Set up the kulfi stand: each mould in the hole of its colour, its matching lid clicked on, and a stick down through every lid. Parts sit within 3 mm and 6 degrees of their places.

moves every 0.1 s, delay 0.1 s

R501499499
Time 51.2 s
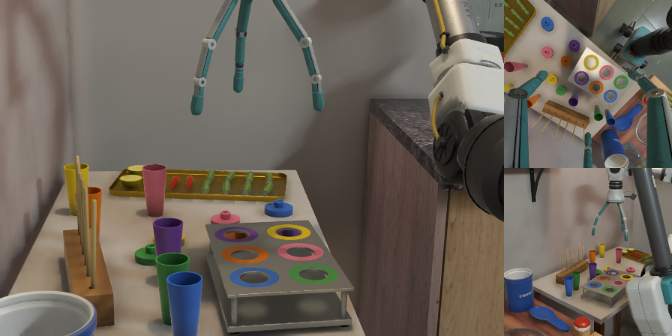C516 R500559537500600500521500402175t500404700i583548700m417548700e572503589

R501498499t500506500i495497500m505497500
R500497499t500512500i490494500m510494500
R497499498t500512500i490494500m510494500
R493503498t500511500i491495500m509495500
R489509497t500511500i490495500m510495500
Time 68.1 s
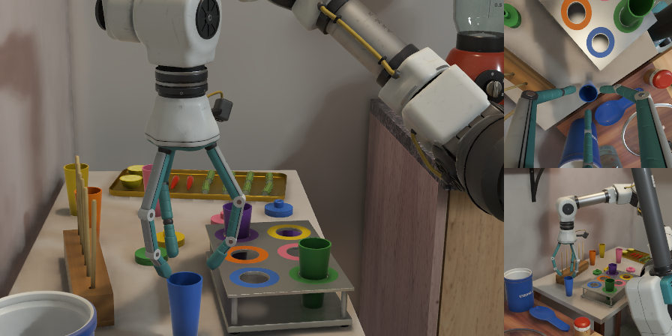C516 R481598483500600500545500411055t500465699i529517699m471517699e515514564

R501518499t500503500i498499500m502499500
R501516500t500505500i496498500m504498500
R501511499t500505500
R501506499t500505500i496498500m504498500
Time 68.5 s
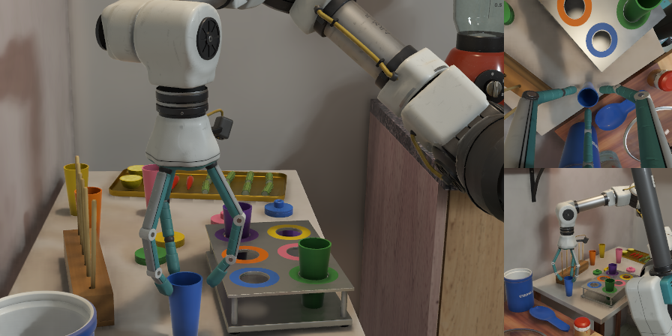C516 R481604483500600500546500411051t500468699i528516699m472516699e514516564

Rt500505500i496498500m504498500
Rt500505500i496498500m504498500
Rt500505500i496498500m504497500
Rt500501500i501500500m504497500
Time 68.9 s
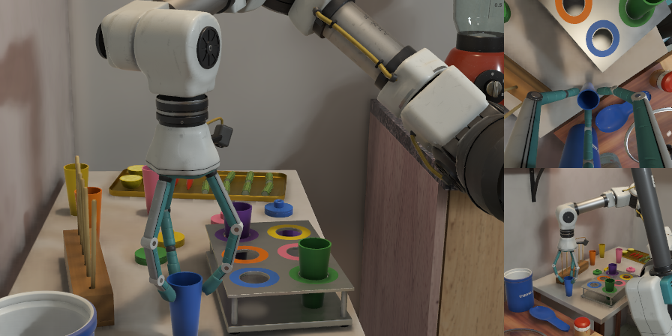C516 R481606483500600500545500411040t500474700i523514699m477514699e514516564

Rt500504499i495497499m505497499
R502496500t500510497i487492496m512493496
R502491500t500512496i484491495m514492495
R503481501e503500504
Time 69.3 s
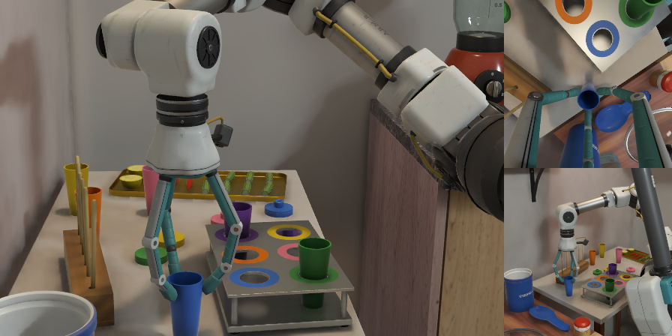C516 R481606483500600500545500411037t500476699i522513699m479513699e514516564

R505470502e506497505
R510461508i485491495e513494512
R519457517m514492495e520493520
R530462527t500511497i484490495e525497530
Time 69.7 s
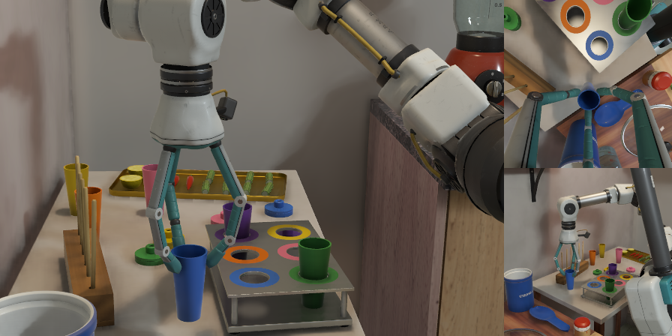C516 R483596484500600500545500411036t500477699i522513699m479513699e516514566

R538474535m515491495e528504539
R540487537i483490494e527511542
R539496535t500512497m516491495e524515539
R531502528i482489494e518516532
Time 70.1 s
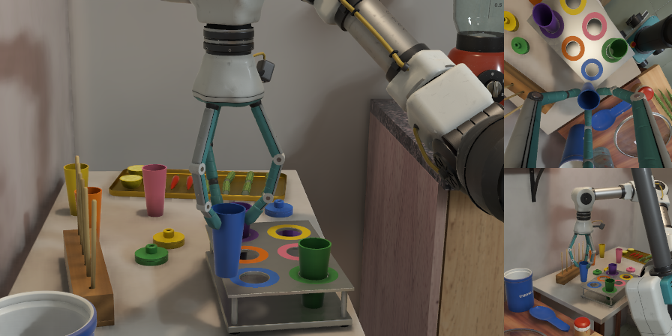C516 R495587496500600499545500411036t500477699i522513699m479512699e526514578

R522505518t500513497i481489494m518490494
R513505510i481488494
Rt500514496i481488493
Ri480488493m519490494
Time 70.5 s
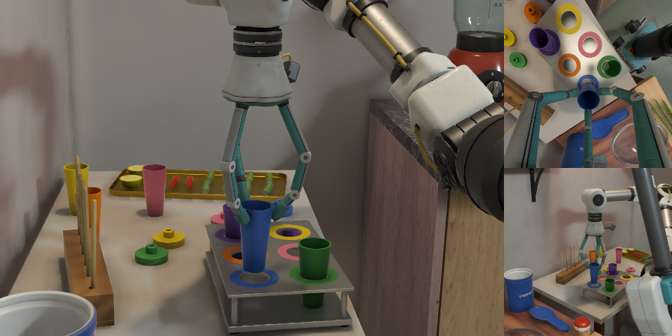C516 R502589502500600500545500411036t500477699i522513699m479512699e532518586

hold
Rt500515496i479488493m520489493
Ri479487493
R501500499
R501503499
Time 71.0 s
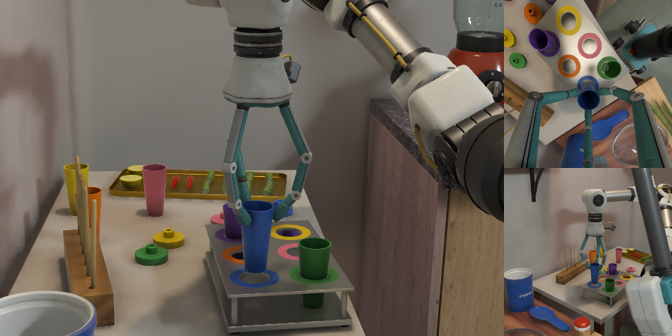C516 R502589503500600500545500411036t500477699i522513699m479513699e532518586

R500509499
R500518499
R501525499
R501527499
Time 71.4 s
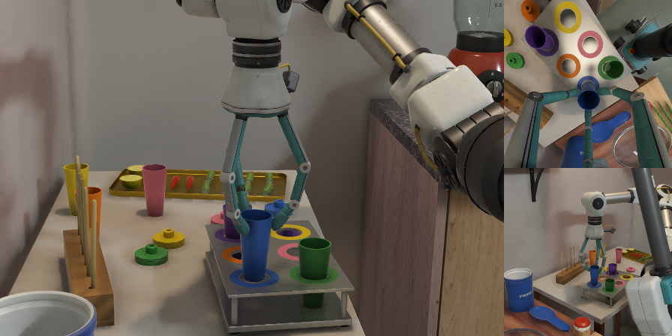C516 R502594503500600500545500411036t500477699i522513699m479513699e531519586

R501525500e492513504
R501519500
R501512500t500511497i484490495m515492495
R501507499t500504499i494497499m505497499
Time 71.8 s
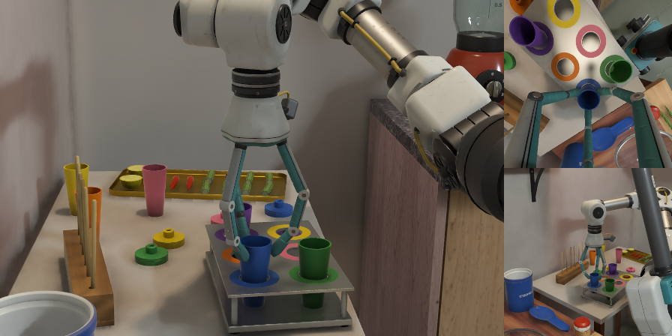C516 R502602503500600500545500411036t500477699i522513699m479513699e529522587

Rt500499500i501500500m499500500
R501501499t500499500i501501500m499501500
Rt500498500i502501500m499501500
Rt500498500i502501500m498501500
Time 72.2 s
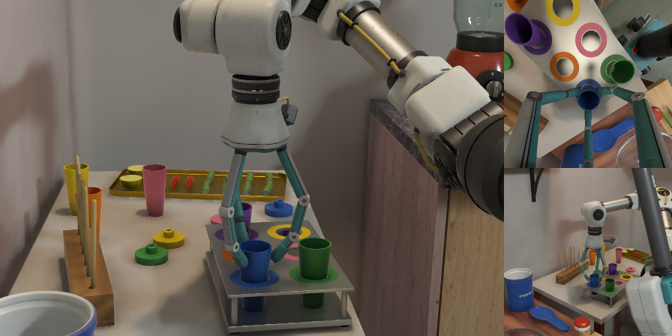C516 R502604503500600500545500411040t500475699i524514699m478513699e528523587

Rt500494500i504502500m495503500
Rt500493500i505503500m494503500
Rt500494501m495503500
Rm497501500
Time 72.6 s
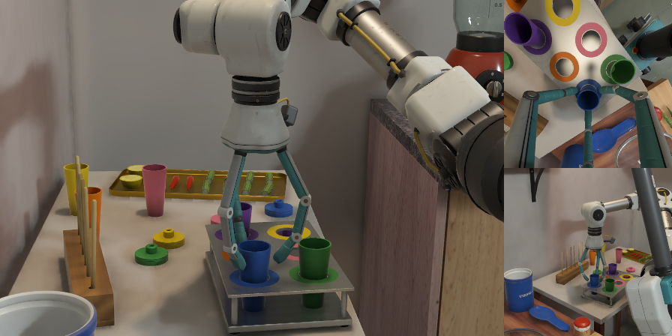C516 R502604503500600500545500411052t500468699i528517699m472516699e528523587

R501496499t500498500
R501491499t500499500
R499483505
R493475514
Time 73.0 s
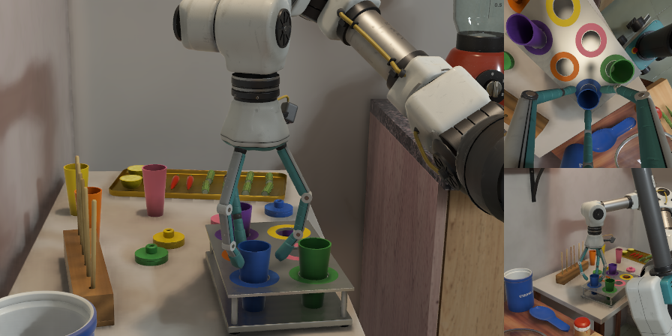C516 R502602503500600500545500411055t500466699i529517699m471517699e529522587

R485474527
R477479541
R471487551e515530530
R467494555e513534529
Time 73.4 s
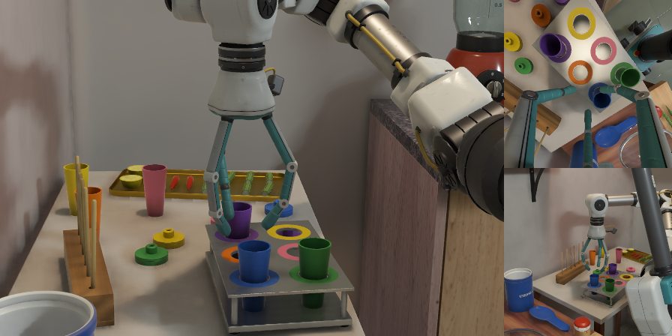C516 R496594513500600499546499411056t500465700i529517699m471517699e533525592

R465498556e510533524
R464500555
R463500554
R462500552
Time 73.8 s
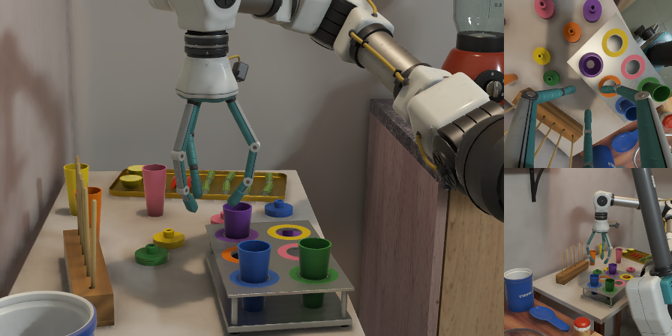C516 R484594533501600499546499411056t500465700i529517699m471517699e538536601

R460500551
R457501549
R455500547e493504498
R452500544e486502493
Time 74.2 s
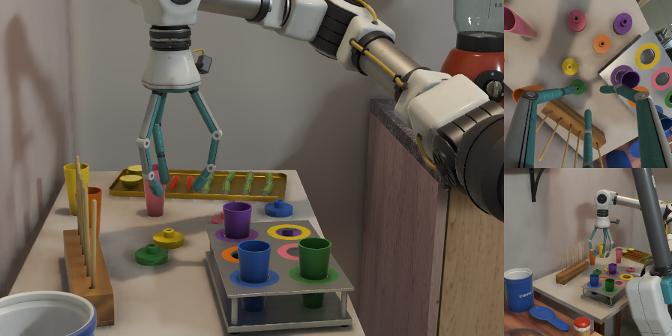C516 R470595551501600499546499411056t500465700i529517699m471517699e539540604

R449500539e481495487
R445501534e476491481
R445501526e471489476
R447502517
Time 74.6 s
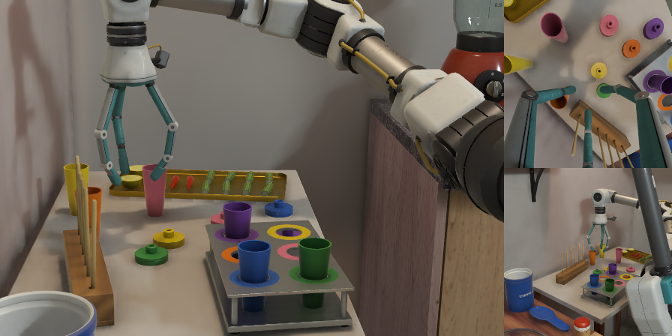C516 R452595565501600499545499411056t500465700i529517699m471517699e534539600

R456504508
R470506502
R483506499
hold
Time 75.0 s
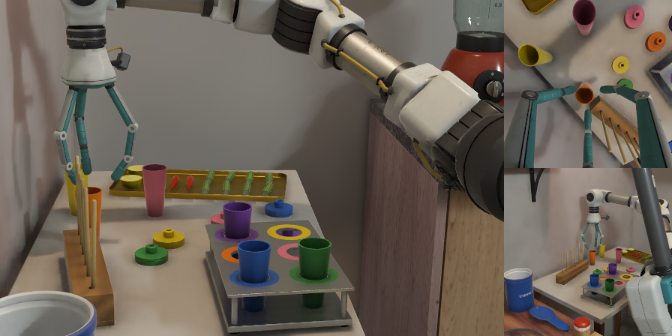C516 R437597569501600500545499411056t500465700i529517699m471517699e524535592

hold
hold
hold
R501503499
R500509498
